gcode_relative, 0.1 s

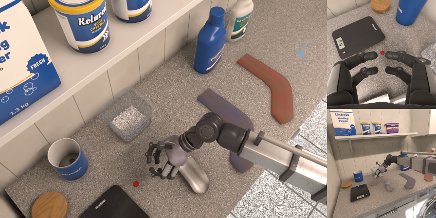R 319 735 1034, -20 67 -72, 96 28 0, 14, tips 18 -15 131, 18 15 131, -18 15 131, -18 -15 131. Camera -30 716 1946, 53 -2 -85, -2 -100 1

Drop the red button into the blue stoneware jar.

G91 G1 X-3.4 Y12.7 Z8.1 A2.3 B0.8 C1.0 S33.4
M100 (thumb) 0.0 -1.6 0.5
M100 (index) 0.0 1.7 0.0
M100 (middle) 0.0 1.7 0.0
M100 (ring) 0.0 -1.7 0.0
